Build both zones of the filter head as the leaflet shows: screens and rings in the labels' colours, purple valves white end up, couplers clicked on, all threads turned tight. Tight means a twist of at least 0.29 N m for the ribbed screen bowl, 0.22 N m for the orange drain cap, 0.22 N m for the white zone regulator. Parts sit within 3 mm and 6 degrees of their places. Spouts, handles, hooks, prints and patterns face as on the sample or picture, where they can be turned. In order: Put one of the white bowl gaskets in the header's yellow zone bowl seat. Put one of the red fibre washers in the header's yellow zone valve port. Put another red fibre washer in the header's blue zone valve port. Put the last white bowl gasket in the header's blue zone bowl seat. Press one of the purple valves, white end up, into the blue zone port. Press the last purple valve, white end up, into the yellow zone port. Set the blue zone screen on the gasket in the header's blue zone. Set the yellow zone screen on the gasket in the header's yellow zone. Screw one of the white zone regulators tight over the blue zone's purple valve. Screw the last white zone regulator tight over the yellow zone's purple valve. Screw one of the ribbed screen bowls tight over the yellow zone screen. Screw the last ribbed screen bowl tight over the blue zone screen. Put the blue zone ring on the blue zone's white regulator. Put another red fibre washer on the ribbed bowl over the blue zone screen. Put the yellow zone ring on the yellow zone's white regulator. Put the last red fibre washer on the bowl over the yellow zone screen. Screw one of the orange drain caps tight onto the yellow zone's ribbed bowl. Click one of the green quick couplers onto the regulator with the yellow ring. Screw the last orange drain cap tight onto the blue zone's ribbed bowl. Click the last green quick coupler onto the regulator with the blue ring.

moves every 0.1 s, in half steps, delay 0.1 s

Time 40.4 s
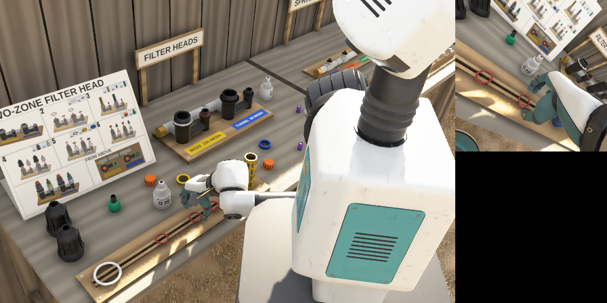C540 R497737465500600500430500572048t515516624i524578625m506578625r490541565l478539559e594684434

hold
hold
R498500498
hold
R496500499
hold
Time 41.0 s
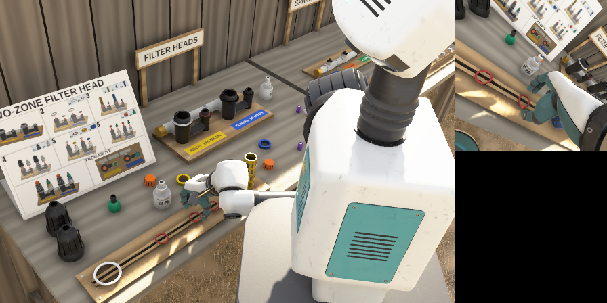C540 R497737465500600500430500572048t515516624i524578625m506578625r490541565l478539559e594684435

hold
hold
R498514498t501504500i500499500
R495530497m500499500r500500499l501500499
R495530497t500503500r500499500l501500500
R498522498t500502500i500499500r500500499l500500499
